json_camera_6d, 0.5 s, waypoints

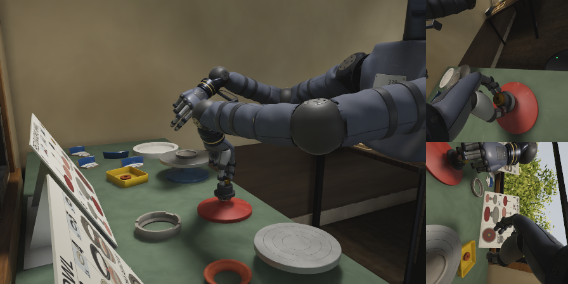R -114 -59 1149, -67 71 23, -16 17 -97, 53, tips 15 13 124, 24 81 125, 6 80 125, -10 40 66, -22 39 59. L 33 103 970, 0 97 23, -32 21 -92, 35, tips 15 -21 124, 23 -71 126, 6 -72 126, -10 -42 59, -22 -41 54. Base. Camera 434, 0 -97 -24
{"right": {"position": [-0.114, -0.059, 1.149], "rotation": [0.729, 0.685, 0.002, -0.155, 0.168, -0.973], "gripper": 0.053, "thumb": [0.015, 0.013, 0.124], "index": [0.024, 0.081, 0.125], "middle": [0.006, 0.080, 0.125], "ring": [-0.010, 0.040, 0.066], "little": [-0.022, 0.039, 0.059]}, "left": {"position": [0.033, 0.103, 0.970], "rotation": [0.947, 0.074, -0.314, -0.323, 0.215, -0.922], "gripper": 0.035, "thumb": [0.015, -0.021, 0.124], "index": [0.023, -0.071, 0.126], "middle": [0.006, -0.072, 0.126], "ring": [-0.010, -0.042, 0.059], "little": [-0.022, -0.041, 0.054]}, "base": [0.000, 0.000, 0.000]}

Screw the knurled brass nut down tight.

{"right": {"position": [-0.114, -0.059, 1.150], "rotation": [0.724, 0.689, -0.003, -0.156, 0.159, -0.975], "gripper": 0.053, "thumb": [0.015, 0.013, 0.124], "index": [0.024, 0.081, 0.125], "middle": [0.006, 0.080, 0.125], "ring": [-0.010, 0.040, 0.066], "little": [-0.021, 0.039, 0.059]}, "left": {"position": [0.033, 0.103, 0.971], "rotation": [0.902, -0.102, 0.419, 0.431, 0.218, -0.876], "gripper": 0.036, "thumb": [0.015, -0.021, 0.124], "index": [0.023, -0.072, 0.126], "middle": [0.006, -0.072, 0.125], "ring": [-0.010, -0.041, 0.065], "little": [-0.021, -0.040, 0.059]}, "base": [0.000, 0.000, 0.000]}
